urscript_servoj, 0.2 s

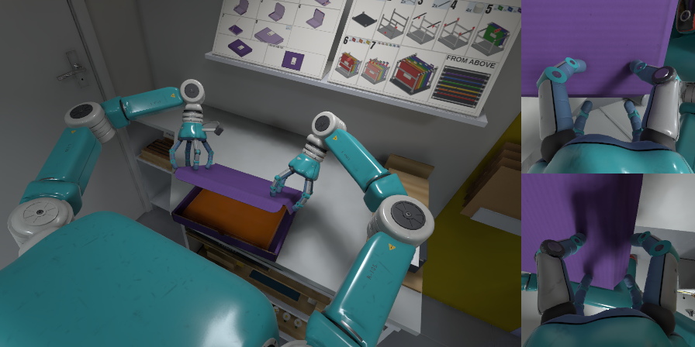R joints 102 40 -71 68 -45 108 15, 448 -98 159, -58 20 -79, -62 -73 27, 80, tips 0 -47 123, 46 0 123, 0 47 123, -47 0 123. L joints 93 59 -65 85 -45 108 -70, 427 205 158, -54 -28 -79, -43 -72 55, 79, tips 0 47 123, 47 0 123, 0 -46 123, -47 0 123. Torso joints 273. Base. Camera -29 -230 678, 68 31 -67, 46 -89 6
servoj([1.7741, 0.6897, -1.2475, 1.1922, -0.7839, 1.8885, 0.2594]) # right
rq_move(93) # right
set_thumb([0.000, -0.047, 0.123]) # right
set_index([0.046, 0.000, 0.123]) # right
set_middle([0.000, 0.047, 0.123]) # right
set_ring([-0.047, 0.000, 0.123]) # right
servoj([1.6166, 1.0346, -1.1271, 1.4768, -0.7858, 1.8787, -1.2279]) # left
rq_move(94) # left
set_thumb([0.000, 0.047, 0.123]) # left
set_index([0.047, 0.000, 0.123]) # left
set_middle([0.000, -0.046, 0.123]) # left
set_ring([-0.047, 0.000, 0.123]) # left
set_torso([0.273])
set_base([0.000, 0.000, 0.0000])

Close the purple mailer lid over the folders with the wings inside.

servoj([1.7337, 0.7294, -1.2142, 1.2622, -0.7565, 1.7960, 0.2895]) # right
rq_move(92) # right
set_index([0.047, 0.000, 0.123]) # right
set_ring([-0.046, 0.000, 0.123]) # right
servoj([1.5696, 1.0744, -1.0934, 1.5347, -0.7506, 1.7839, -1.2054]) # left
